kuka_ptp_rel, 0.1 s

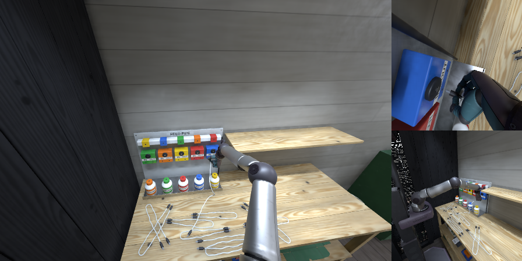R joints 28 71 42 50 -33 47 111, 801 -69 233, 50 67 -55, 1 -64 -77, 1, tips 18 34 106, 19 56 109, 7 45 63, -10 42 56, -22 41 51. Torso joints 835. Base. Camera 34 141 929, 87 -11 -47, -13 -99 0

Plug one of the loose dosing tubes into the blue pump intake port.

PTP_REL {A1 -0.33, A2 0.29, A3 -0.03, A4 -0.82, A5 0.09, A6 0.36, A7 -0.19}
GRIP(0.0)
